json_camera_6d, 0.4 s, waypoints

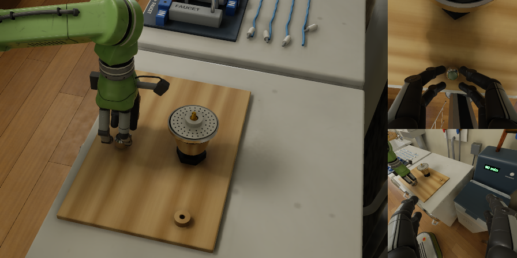R -258 159 585, 64 16 75, 44 72 -54, 126, tips 18 -74 147, 18 74 147, -18 74 147, -18 -74 147. L -140 3 1056, -5 70 71, -14 70 -70, 25, tips 18 21 147, 18 -21 147, -18 -20 147, -18 21 146. Base. Camera 807, 5 -70 -71
{"right": {"position": [-0.258, 0.159, 0.585], "rotation": [0.622, -0.680, -0.388, 0.444, 0.715, -0.540], "gripper": 0.126, "thumb": [0.018, -0.074, 0.147], "index": [0.018, 0.074, 0.147], "middle": [-0.018, 0.074, 0.147], "ring": [-0.018, -0.074, 0.147]}, "left": {"position": [-0.140, 0.003, 1.056], "rotation": [0.989, 0.135, -0.065, -0.142, 0.700, -0.700], "gripper": 0.025, "thumb": [0.018, 0.021, 0.147], "index": [0.018, -0.021, 0.147], "middle": [-0.018, -0.020, 0.147], "ring": [-0.018, 0.021, 0.146]}, "base": [0.000, 0.000, 0.000]}

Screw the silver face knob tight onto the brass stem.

{"right": {"position": [-0.257, 0.159, 0.585], "rotation": [0.622, -0.679, -0.389, 0.444, 0.715, -0.540], "gripper": 0.126, "thumb": [0.018, -0.074, 0.147], "index": [0.018, 0.074, 0.147], "middle": [-0.018, 0.074, 0.147], "ring": [-0.018, -0.074, 0.147]}, "left": {"position": [-0.140, 0.016, 1.069], "rotation": [0.989, 0.136, -0.064, -0.142, 0.700, -0.700], "gripper": 0.015, "thumb": [0.018, 0.016, 0.147], "index": [0.018, -0.016, 0.147], "middle": [-0.018, -0.015, 0.147], "ring": [-0.018, 0.017, 0.146]}, "base": [0.000, 0.000, 0.000]}
